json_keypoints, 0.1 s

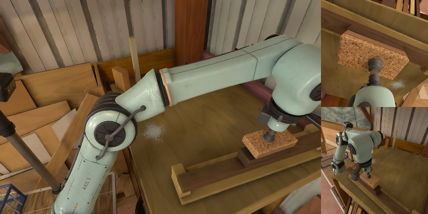R 838 -69 176, 8 12 -99, -79 -60 -14, 0. Camera 521 -298 533, 15 76 -63, 97 -23 -5
{"arm": {"points": [828.7, -84.4, 294.7, 846.3, -63.5, 177.4, 830.6, -75.5, 174.6]}}

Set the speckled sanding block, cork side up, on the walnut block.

{"arm": {"points": [836.5, -82.9, 282.3, 848.3, -62.1, 164.3, 832.5, -74.2, 162.3]}}
